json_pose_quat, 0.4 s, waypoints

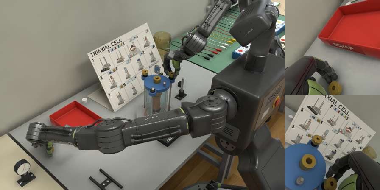R 349 16 229, 1 -4 -100, 98 -20 1, 19, tips 14 28 124, 24 63 125, 5 63 125, -10 43 56, -22 42 51. L 561 525 15, 0 -1 -100, -87 50 0, 38, tips 15 -20 124, 24 -73 125, 6 -73 125, -10 -40 66, -22 -39 59. Base. Camera -287 909 965, 53 -59 -62, -74 -67 1
{"right": {"position": [0.349, 0.016, 0.229], "rotation": [0.016, 0.775, 0.632, -0.009], "gripper": 0.019, "thumb": [0.014, 0.028, 0.124], "index": [0.024, 0.063, 0.125], "middle": [0.005, 0.063, 0.125], "ring": [-0.010, 0.043, 0.056], "little": [-0.022, 0.042, 0.051]}, "left": {"position": [0.561, 0.525, 0.015], "rotation": [0.003, 0.502, -0.865, 0.003], "gripper": 0.038, "thumb": [0.015, -0.020, 0.124], "index": [0.024, -0.073, 0.125], "middle": [0.006, -0.073, 0.125], "ring": [-0.010, -0.040, 0.066], "little": [-0.022, -0.039, 0.059]}, "base": [0.000, 0.000, 0.000]}

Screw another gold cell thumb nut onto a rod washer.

{"right": {"position": [0.351, 0.019, 0.227], "rotation": [0.017, 0.966, 0.258, -0.012], "gripper": 0.004, "thumb": [0.018, 0.054, 0.115], "index": [0.022, 0.052, 0.121], "middle": [0.005, 0.053, 0.120], "ring": [-0.011, 0.043, 0.056], "little": [-0.021, 0.041, 0.051]}, "left": {"ring": [-0.010, -0.040, 0.065], "little": [-0.021, -0.039, 0.059]}}
